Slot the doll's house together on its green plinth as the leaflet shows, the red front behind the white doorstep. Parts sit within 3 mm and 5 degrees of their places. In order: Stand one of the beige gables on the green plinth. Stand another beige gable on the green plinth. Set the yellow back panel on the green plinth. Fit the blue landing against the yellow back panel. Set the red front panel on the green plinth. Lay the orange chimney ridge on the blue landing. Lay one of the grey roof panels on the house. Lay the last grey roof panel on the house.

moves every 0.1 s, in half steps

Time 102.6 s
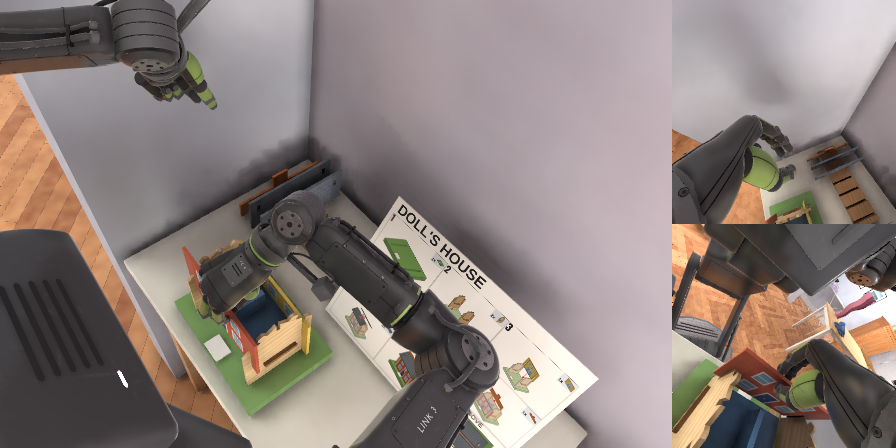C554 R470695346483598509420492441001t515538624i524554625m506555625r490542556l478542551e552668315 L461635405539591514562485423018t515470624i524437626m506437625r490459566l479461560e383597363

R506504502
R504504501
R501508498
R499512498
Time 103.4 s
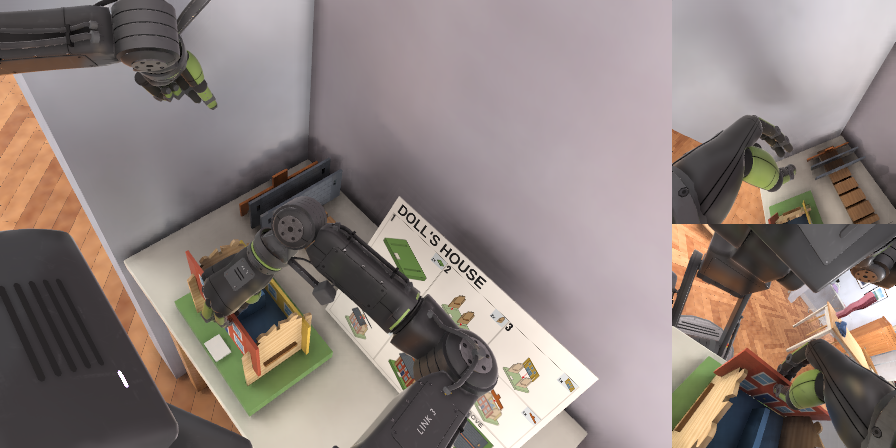C554 R471699347483598509420492441001t515538624i524554626m506555625r490543556l478542551e552670314 L461635405539591514562485423018t515470624i524437626m506437625r490459566l479461560e383597363

hold
hold
R499508498
R496518499e501502498
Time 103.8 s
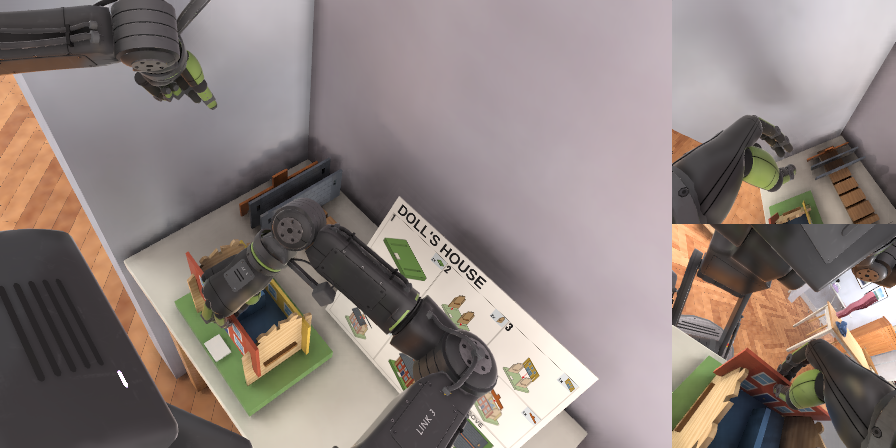C554 R470700347483598509420492441001t515538624i524554626m506555625r490543556l478542551e552670314 L461635405539591514562485423018t515470624i524437626m506437625r490459566l479461560e383597363

R499532498
R501542498
R501548498
R501544498
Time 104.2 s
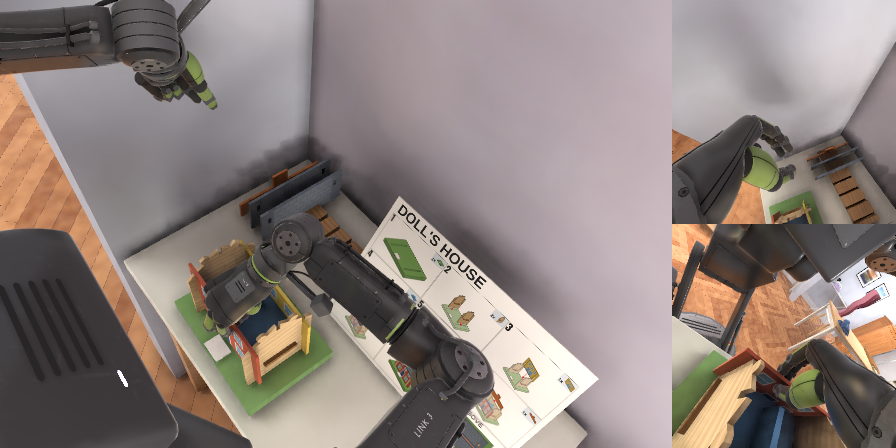C554 R470710347483598509420492441001t515538624i524554626m506555625r490543556l478542551e552674312 L461635405539591514562485423018t515470624i524437626m506437625r490459566l479461560e383597363

R499530496
R501516498
R501506498
hold
hold
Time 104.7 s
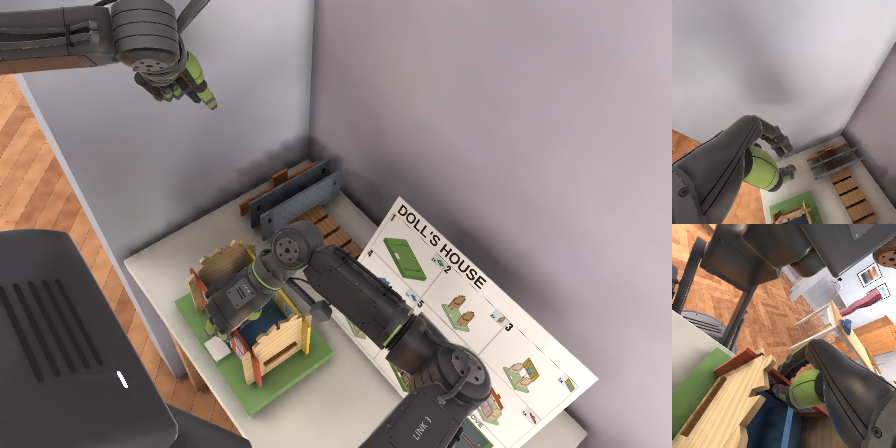C554 R470713347483598509420492440001t515538624i524554625m506555624r490543556l478542551e551676311 L461635405539591514562485423018t515470624i524437626m506437625r490459566l479461560e383597363

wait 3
R501502496
R501502496502502501500
R501502496
hold
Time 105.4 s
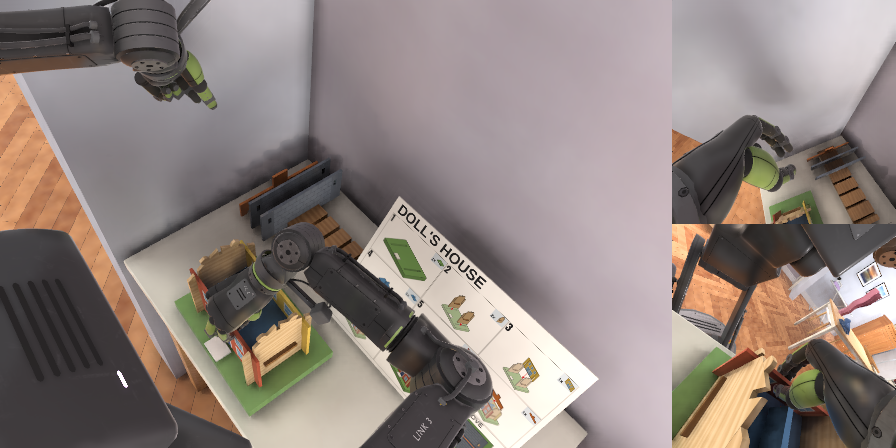C554 R470713347483598510420492441001t515538624i524554625m506555624r490543556l478542551e552676310 L461635405539591514562485423018t515470624i524437626m506437625r490459566l479461560e383597363

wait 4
R501502496
R502504494
R502504494502500501500
R504504495
hold
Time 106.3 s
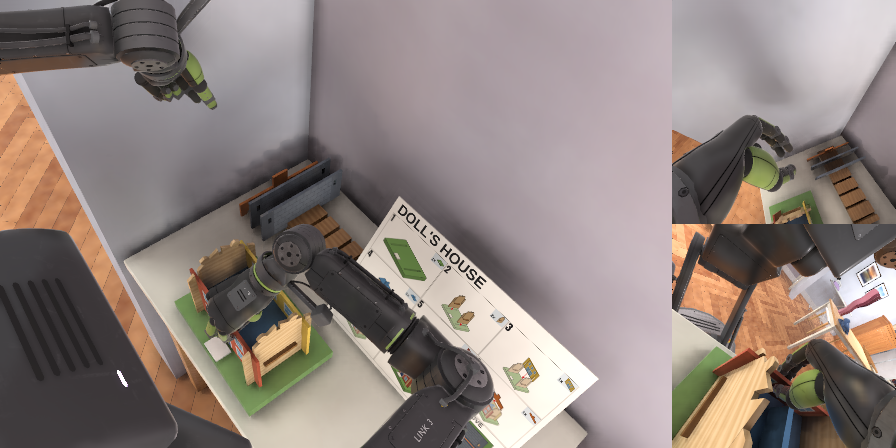C554 R470714346482598511420492441001t515538624i523554625m506554624r490543556l478542551e552677310 L461635405539591514562485423018t515470624i524437626m506437625r490459566l479461560e383597363

R502502494
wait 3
Rt502506498i499497499m500498499
Rt500501500i500500501m500499500
Rt500498500i500502500m500502500
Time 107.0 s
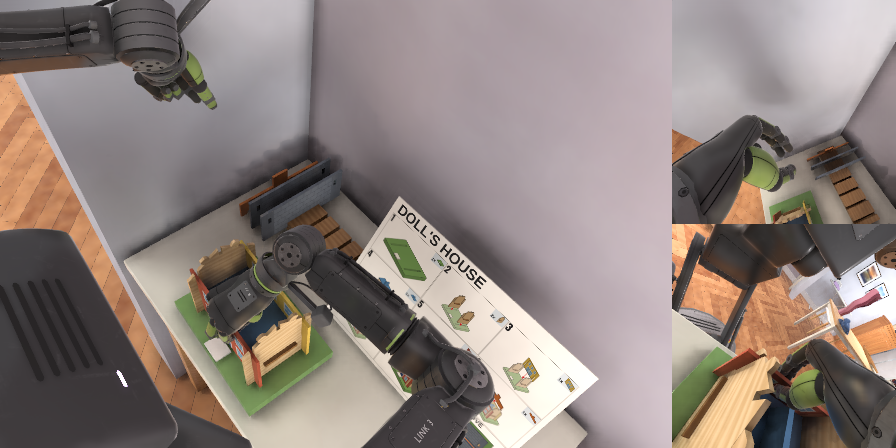C554 R471714346482598511420492441003t515536625i523555626m506555625r490543556l478542551e552677310 L461635405539591514562485423018t515470624i524437626m506437625r490459566l479461560e383597363

R501500496t500496500i500504499m500504500
Rt500493499i501512500m500508500r500499502l500499502
Ri500508500m500506501r500498506l500498504
Rt500497500i500504500r500499504l500499503
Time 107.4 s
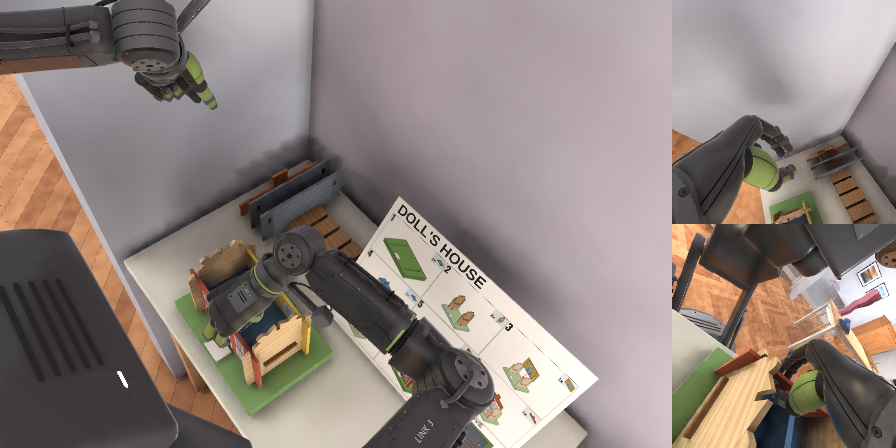C554 R471714346482598511420492441018t514530624i524564626m506562625r490541560l478540554e552677310 L461635405539591514562485423018t515470624i524437626m506437625r490459566l479461560e383597363

Rr500497504l501499505
R501492498r500498503 L506496502
R501468498r500499503l501499504 L533488529
R505444497502498499500t501495500i500506500m500507500r500500502l500500502 L564480557
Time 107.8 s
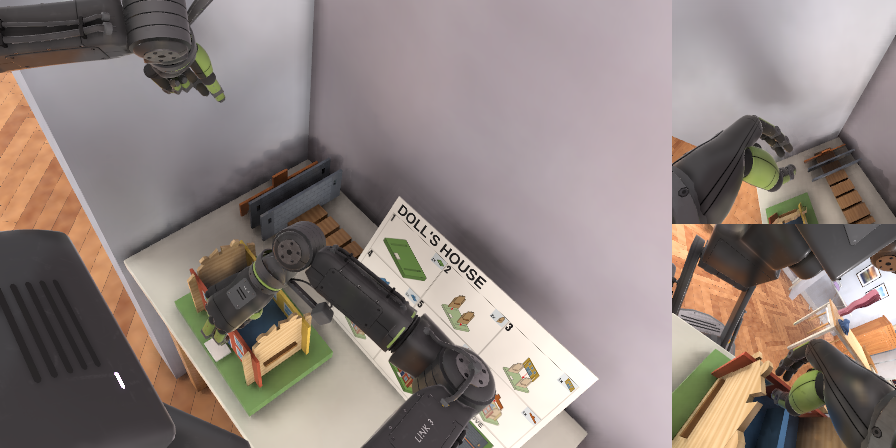C554 R471709346482598511420493441018t515530624i524563625m506563625r490539564l479539559e552676310 L465634410539591514562485423018t515470624i524437626m506437625r490459566l479461560e386597364

R521434500506492494500t500483500i500518500m500518500r500500502 L578490566
R536434505512488489500t500472500i500528500m500529500 L576510561502500501500
R553432506518482482500t500467499i500534499m500533500r500501501 L561540552e575522515
R567432506522476477500t500474498i500525498m500525499r500501501 L543568543502498501500
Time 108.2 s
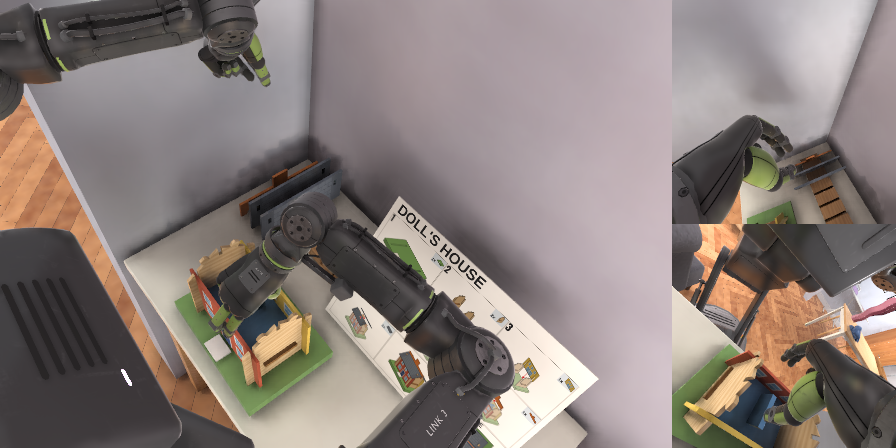C554 R481695348490597521427507432086t515497625i524600626m506598626r490540565l479539559e556666313 L481639423539591514562485423018t515470624i524437626m506437625r490459566l479461560e405600368

R570434509524472476500i500512498m500514499e525432501 L523588534
R572434510524472476500 L510602530
R574434510524472476500 L503606530
R574436510525472474500 L503606530502500501500e515552519
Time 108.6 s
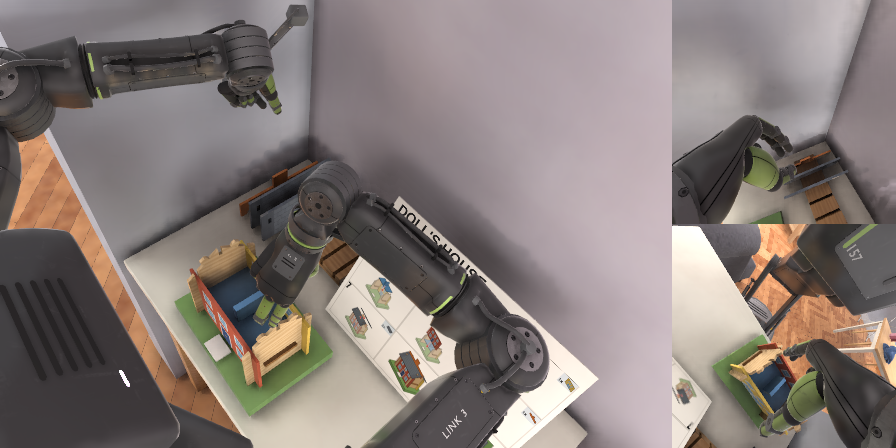C554 R498680351501593538447532422096t515488623i524606624m507606625r490540566l479539559e561652312 L484662430538591514563486424018t515470624i524437626m506437625r490459566l479461560e410611373

R574436510525472474500e528424477 L504602528e518552516
R573436508524474476500e532408464 L504602526e519556514
R573436508524474476500e530414457 L504604528e524560511
R572436510524474476500e525428453 L504600528e527560508
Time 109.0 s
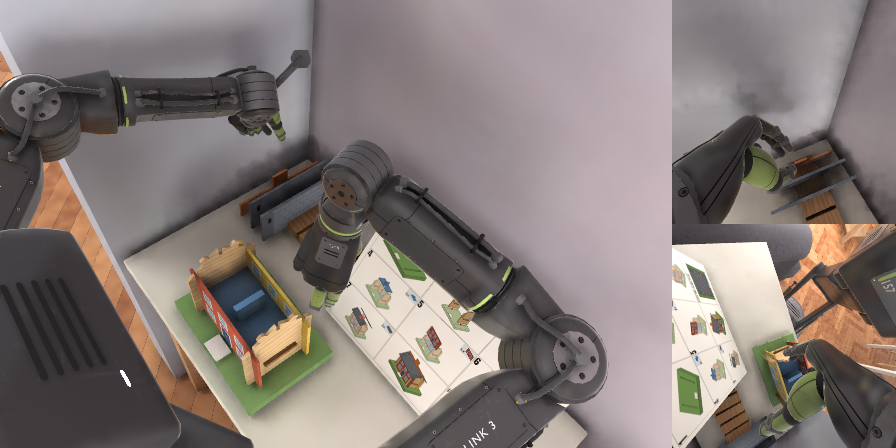C554 R515666354507583556471555422096t515488623i524606624m507606625r490540566l479539559e568634304 L485685438538591515563486423018t515470624i524437626m506437625r490459566l479461560e414623376

R574436510525472474500e522434448 L502602528
R570440509524474476500e519456451 L502602528
R543462505515484486500e513484471 L502600528
R513486500e502494492 L501590523
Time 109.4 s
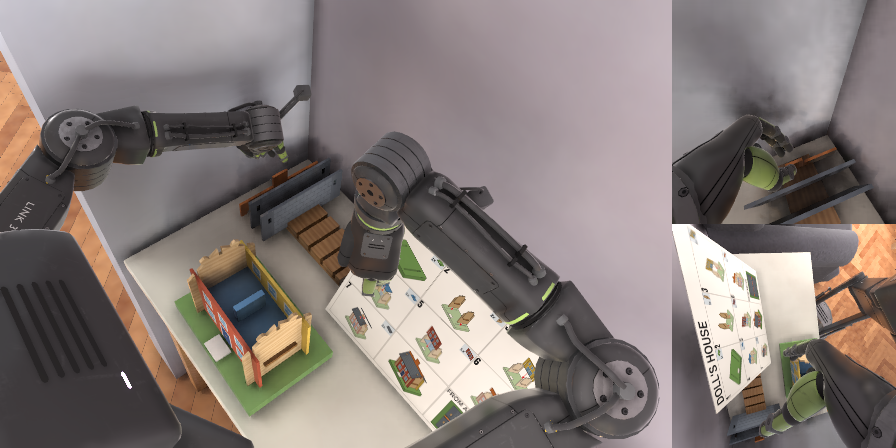C554 R527656356508573568491568427096t515488623i524606624m507606625r490540566l479539559e572624294 L487707444539591514563486423018t515470624i524437626m506437625r490459566l479461560e421637377

Re500498500 L500574515
L498554506502500501500
L498526499
hold
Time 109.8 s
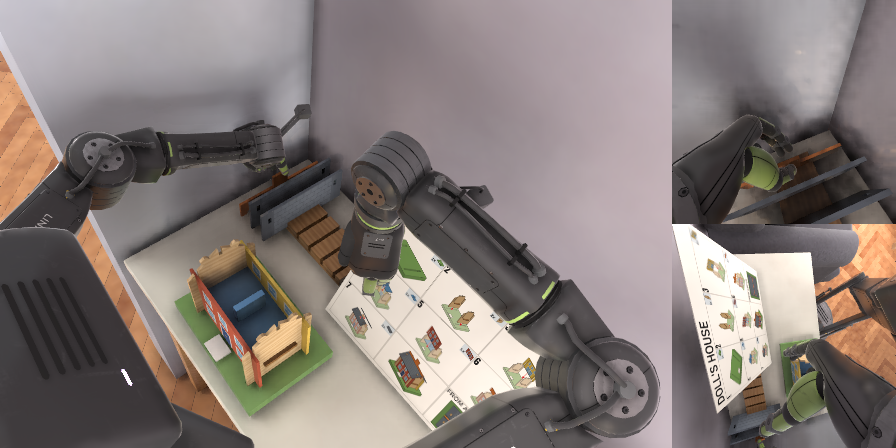C554 R527656356508573568491568427096t515488623i524606624m507606625r490540566l479539559e572624294 L487718446538591515563486423018t515470624i524437626m506437625r490459566l479461560e425646375

hold
hold
hold
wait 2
R496498501 L496498499
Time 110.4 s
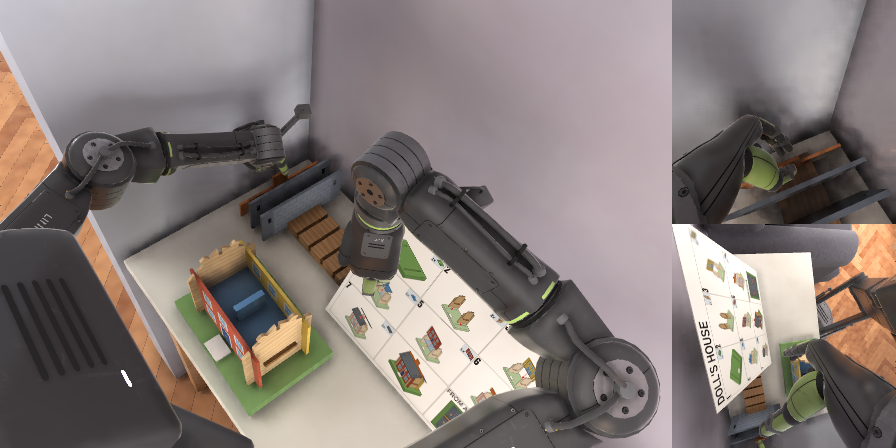C554 R527656356508573568491568427096t515488623i524606624m507606625r490540566l479539559e572624294 L487717446538591515563486423018t515470624i524437626m506437625r490459566l479461560e425646375

hold
L496498501
R496498499 L496496499
hold
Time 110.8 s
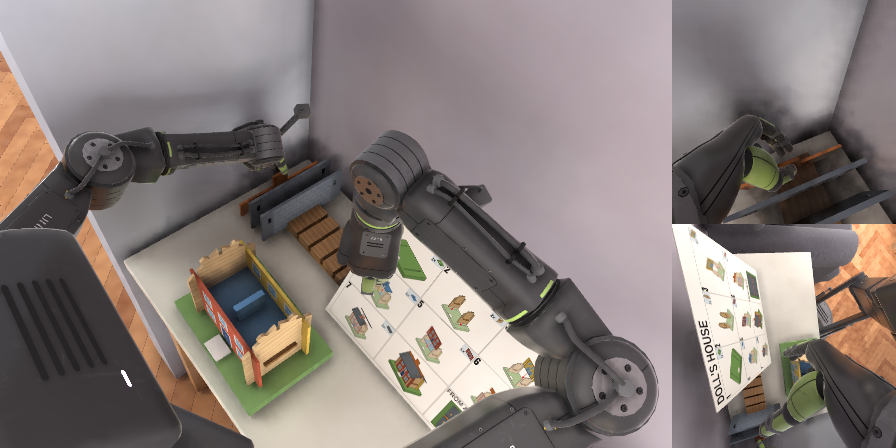C554 R526656357508573568491568427096t515488623i524606624m507606625r490540566l479539559e572624294 L486717446538591515563486423018t515470624i524437626m506437625r490459566l479461560e425646375

hold
L499506502
L501518504499500498500
L502536501
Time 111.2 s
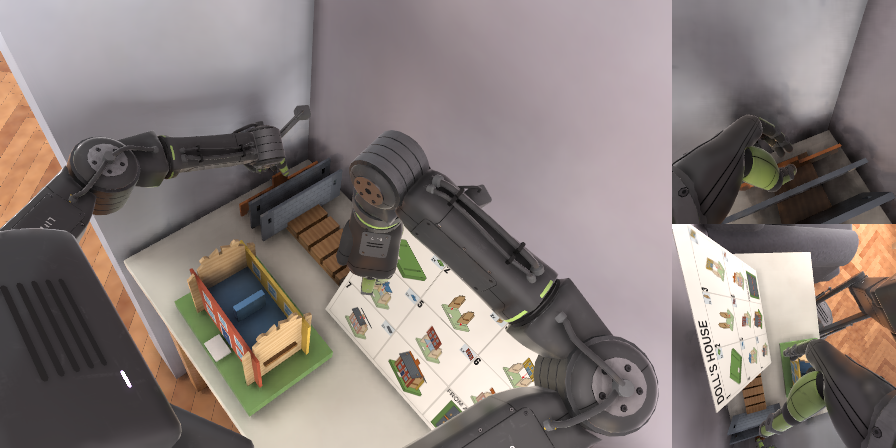C554 R526656357508573568491568427096t515488623i524606624m507606625r490540566l479539559e572624295 L487720447539591514563485423018t515470624i524437626m506437625r490459566l479461560e426648375

L499546498t500495500i500507500m500505500
L499534498
L499516498t500495500i500507499m500505500
Lt500496500i500507499m500505500
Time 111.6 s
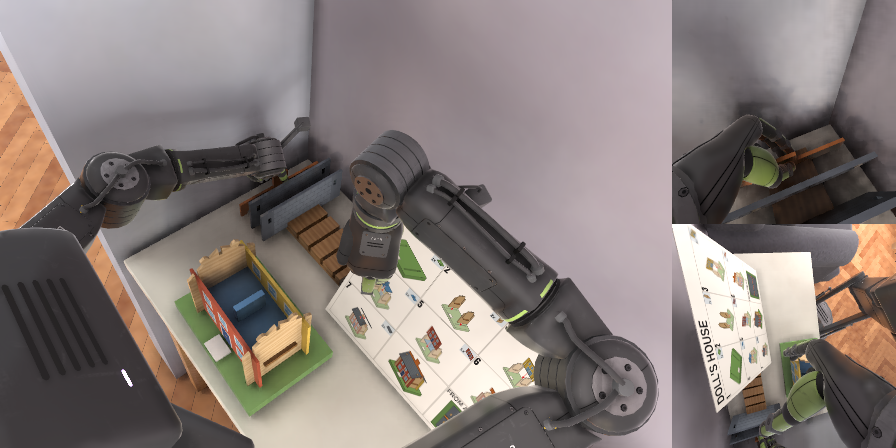C554 R526656357508573568491568427096t515488623i524606624m507606625r490540566l479539559e572624295 L487727447539591514563485423006t515465624i524445626m506442626r490459566l479461560e429654373

Lt500496500m500505500
Lt500501500i499500500m500506500
L496498499t500497499i499502499m500501499
Lt501491497i499504498m500502498r500500499l500500499
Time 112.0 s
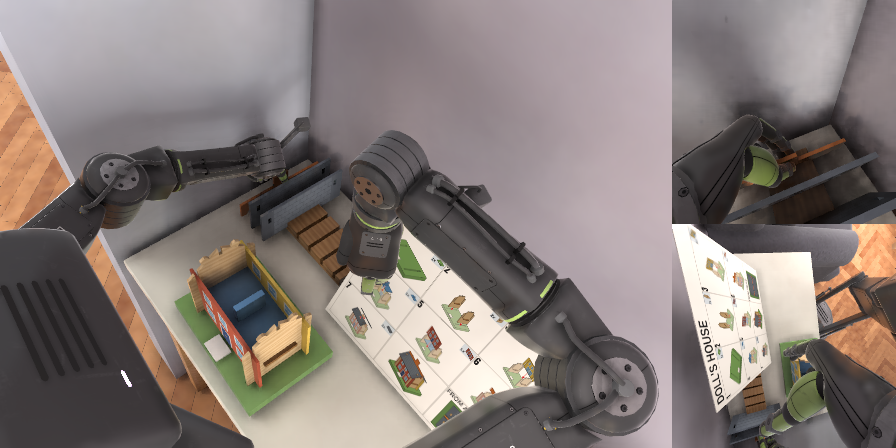C554 R526656357508573568491568427096t515488623i524606624m507606625r490540566l479539559e572624295 L487727447539591515563485423004t515465625i524447625m506445626r490459566l479461560e429654373

L497496497t501486495i499506498m500504497r500500497l501500497
L499488496505500506500t501486495i498507498m499505497
L499478496512500510500t501487496m499506497r500500497l501499497
L502472494514502510500r500500497l501500497
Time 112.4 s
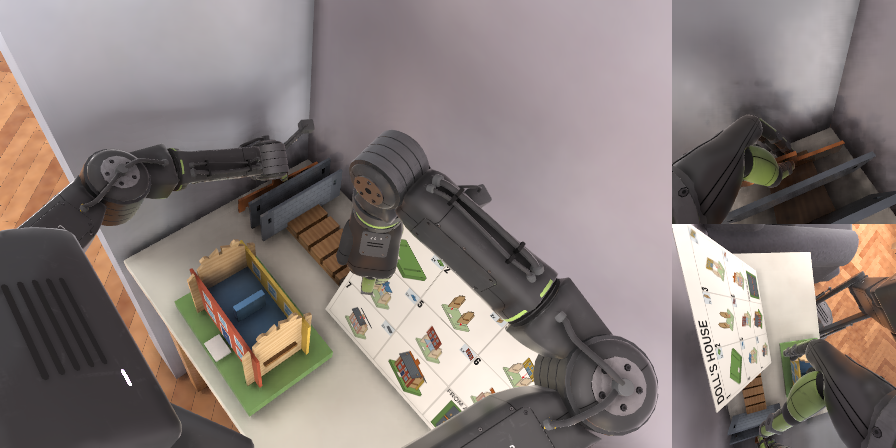C554 R526656357508573568491568427096t515488623i524606624m507606625r490540566l479539559e572624295 L487725447535592519563492423002t515463624i524447626m506446625r490459562l479460556e429653373

L499470496512500508500m500505498l500500498
L499468498508500507500r500500497l500500498
L498468499
L496478499i498508497r500499497l500499498
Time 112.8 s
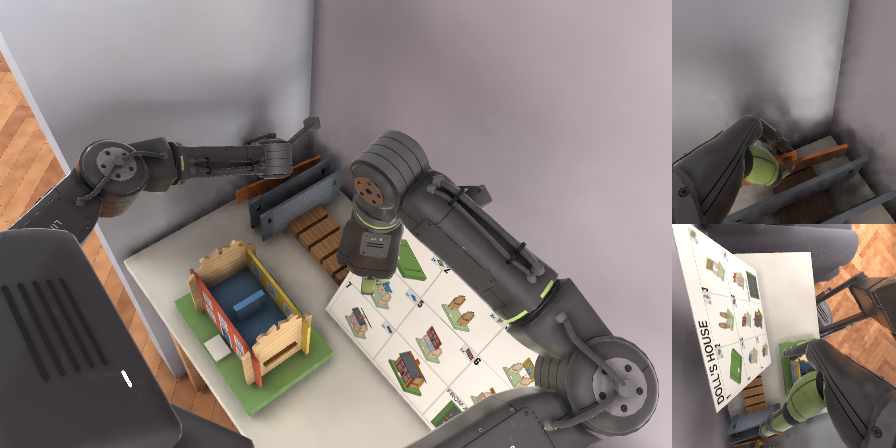C554 R527656357508573568491568427096t515488623i524606624m507606625r490540566l479539559e572624295 L487718447531592524563499422002t515463624i524447626m506445625r491459559l479460554e429649374

hold
hold
Lr499499498l500499499
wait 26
Lt502489496i498508496r500499500l500499499
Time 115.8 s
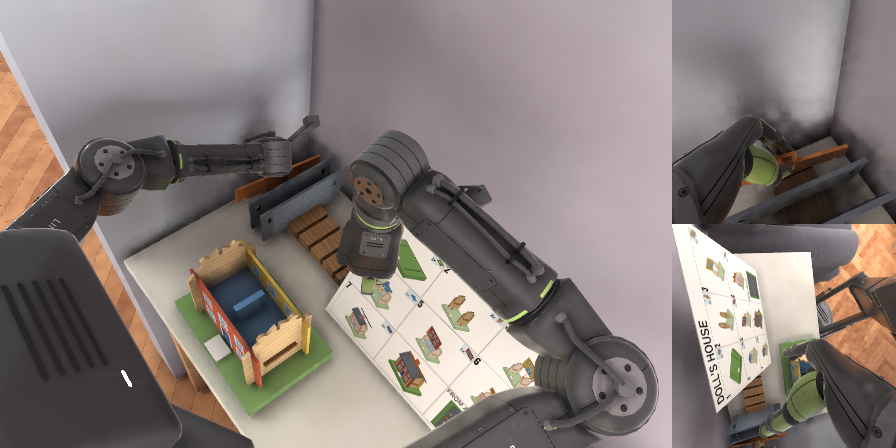C554 R526656357508573568491568427096t515488623i524606624m507606625r490540566l479539559e572624295 L487718447531592524563499422002t515463624i523447626m506445625r490458556l478459551e428648374

hold
L496468493500502500500
L492422485498506499500
L489392482496510499500
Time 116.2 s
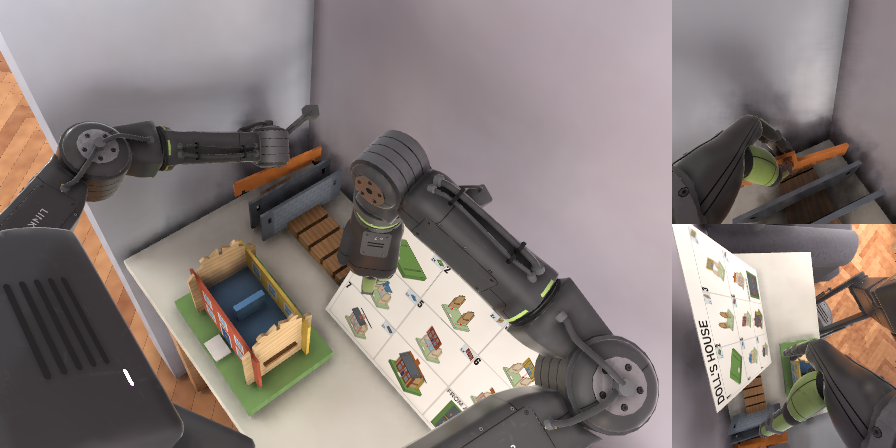C554 R527656357508573568491568427096t515488623i524606624m507606625r490540566l479539559e572624295 L486708445532592522561498421002t515463624i523447625m506445625r490457556l478458551e424642376

L487388479496510501500
L488388478496510501500
L489388480496510501500
L489388480496510499500e468438494
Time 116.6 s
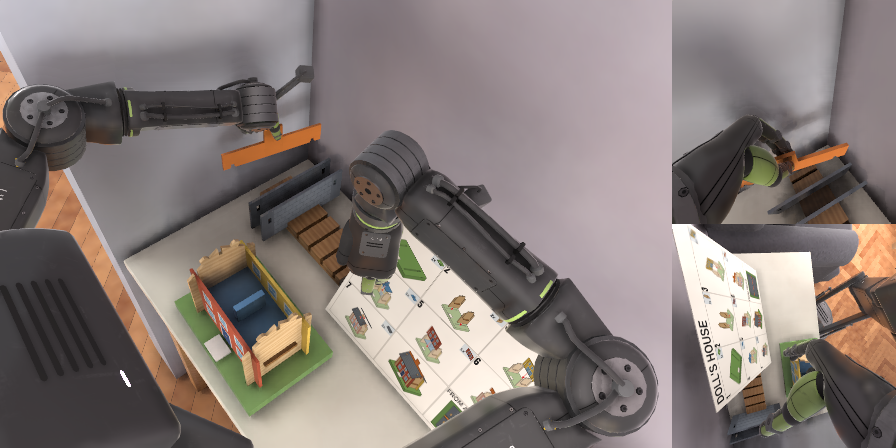C554 R526656357508573568491568427096t515488623i524606624m507606625r490540566l479539559e572624294 L484684440533593517554496416002t515463624i523447625m506445625r490457556l478458551e414628377

L489388480496510499500e471440491
L488390478496510501500e474450490
L489396474494512500500e477450487
L493414460494516500500e474458488
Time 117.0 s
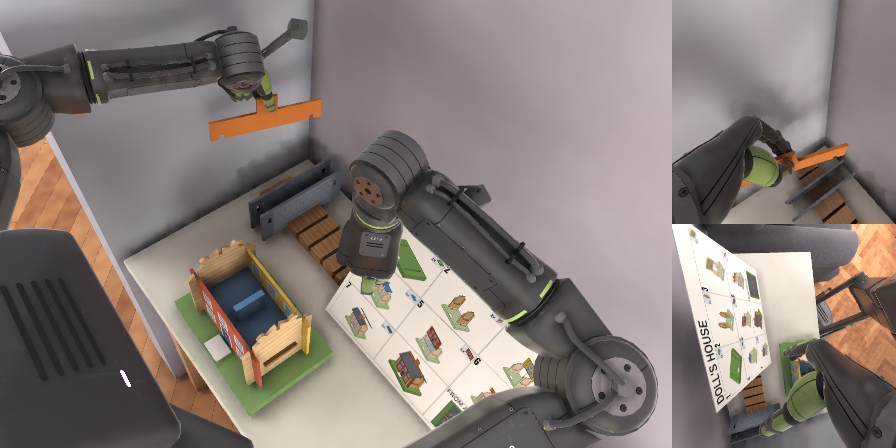C554 R526656357508573568491568427096t515488623i524606624m507606625r490540566l479539559e572624295 L482661435534593511547493412002t515463624i523447625m506445625r490457556l478458551e407615375

L497430443492522500500e469468491
L500456425489528501500e465476491
L505476408487532500500
L509486396487534500500
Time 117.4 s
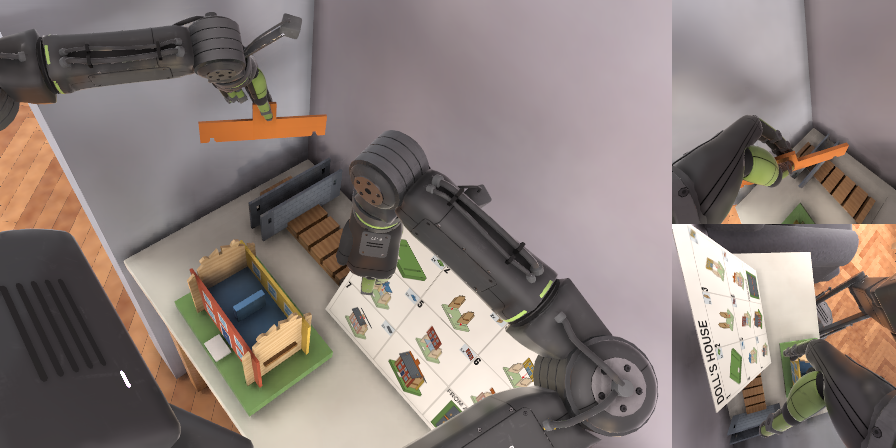C554 R526656357508573568491568427096t515488623i524606624m507606625r490540566l479539559e572624295 L483653416534594496527486405002t515463624i523447625m506445625r490457556l478458551e399609372

L509492394485536502500
L510492392485538502500
L510494392485538500500e480494496
L510494392485536500500
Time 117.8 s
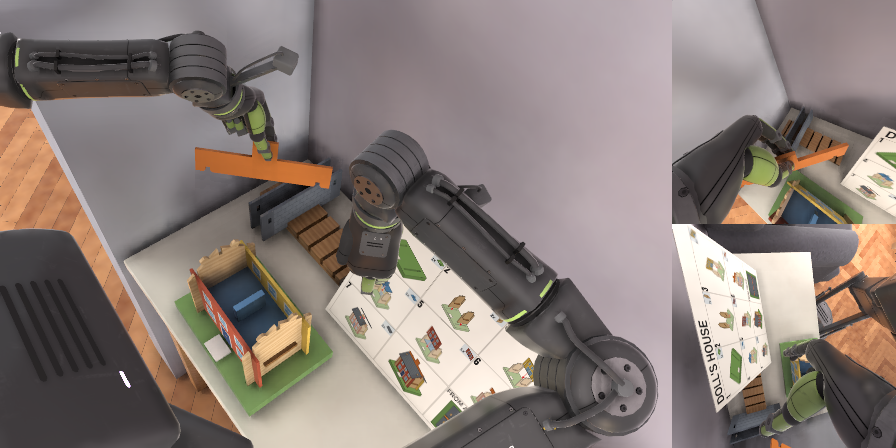C554 R526656357508573568491568427096t515488623i524606624m507606625r490540566l479539559e572624295 L485652392529593478500477403002t515463624i523447625m506445625r490457556l478458551e393608371

L509496394485538502500
L507508404485540502500
L503524421484540499500
L497542441483542501500
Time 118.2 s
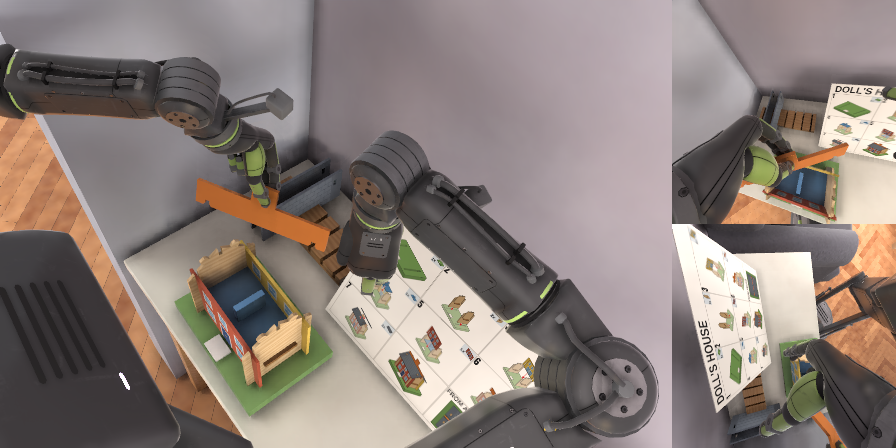C554 R526656357508573568491568427096t515488623i524606624m507606625r490540566l479539559e572624295 L485655372519590460471466410002t515463624i523447625m506445625r490457556l478458551e391610372

L491560460483542501500e491546516
L488572469483544501500e491554516
L487576475483544501500e493562517
L487572479485538500500e498556514
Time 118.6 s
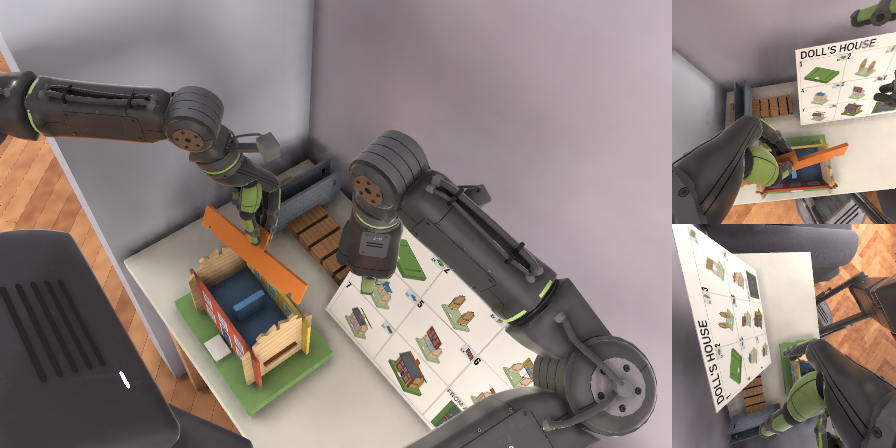C554 R526656357508573568491568427096t515488623i524606624m507606625r490540566l479539559e572624295 L482671365502584445445455430002t515463624i523447625m506445625r490457556l478458551e390622376

L490560484489530501500
L493546488494522500500
L496532493496512501500
L497518497
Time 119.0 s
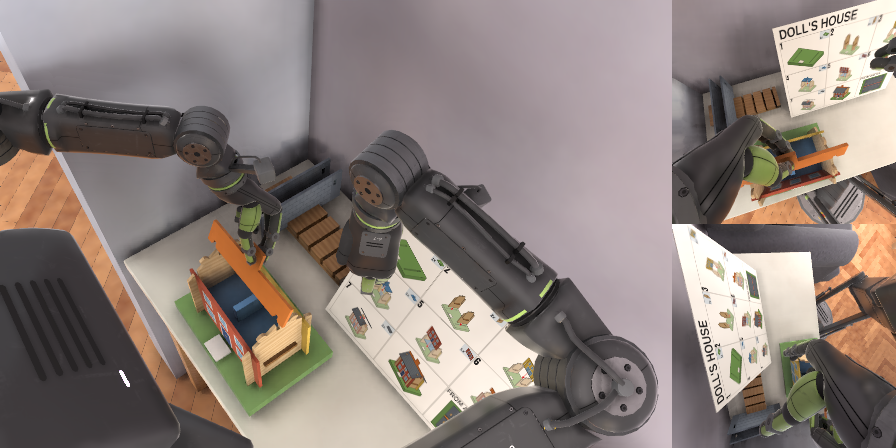C554 R526656357508573568491568427096t515488623i524606624m507606625r490540566l479539559e572624295 L481681363493581441436452440002t515463624i523447625m506445625r490457556l478458551e390630378

L497506497
hold
hold
hold
hold
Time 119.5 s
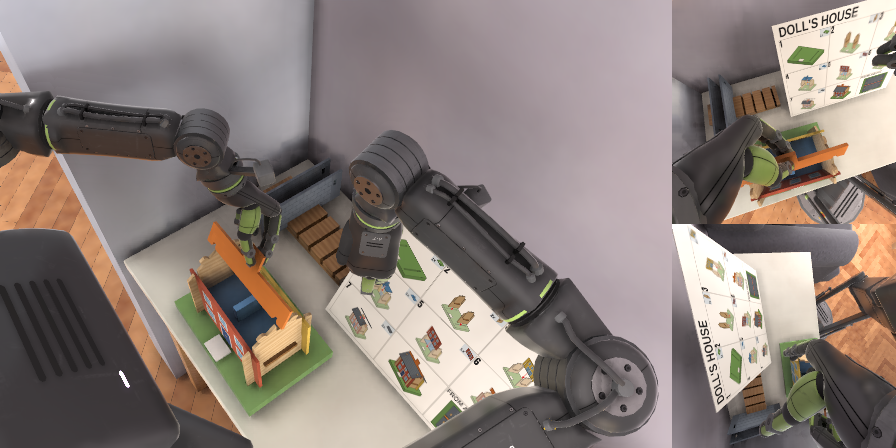C554 R526656357508573568491568427096t515488623i524606624m507606625r490540566l479539559e572624295 L481681363494581441436452440002t515463624i523447625m506445625r490457556l478458551e390630378

L501500498499502502500
L501502496501502504500
L502506494501502504500
L502506494501502504500
